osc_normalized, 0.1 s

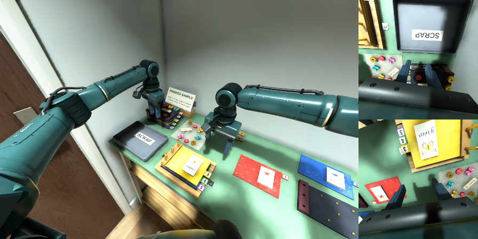R 490 -14 916, 1 0 -100, 35 94 0, 68. L 592 288 933, -1 -1 -100, 48 87 -1, 38. Base. Camera 112 24 1307, 76 22 -61, 28 -96 0

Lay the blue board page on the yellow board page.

[0.020, -0.151, -0.004, 0.000, 0.000, 0.000, -0.23, 0.000, 0.000, 0.000, 0.000, 0.000, 0.000, 0.31, 0.000, 0.000, 0.000]
